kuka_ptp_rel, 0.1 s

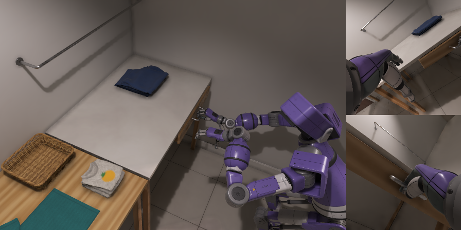R joints 80 31 -62 66 -71 -30 128, 764 -178 732, 83 8 -55, 54 6 84, 0, tips 11 51 120, 19 48 122, 4 54 124, -12 48 120. L joints 107 49 -59 128 37 -91 66, 567 149 918, 30 1 -95, -95 -3 -31, 96, tips 15 12 123, 21 -106 124, 4 -106 126, -13 -106 122. Torso joints 267. Base. Camera 279 1119 2032, 34 -64 -69, -86 -51 5

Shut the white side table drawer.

R: PTP_REL {A1 0.13, A2 -0.16, A3 0.01, A4 -0.38, A5 -0.28, A6 0.13, A7 0.31}
L: GRIP(95.7)
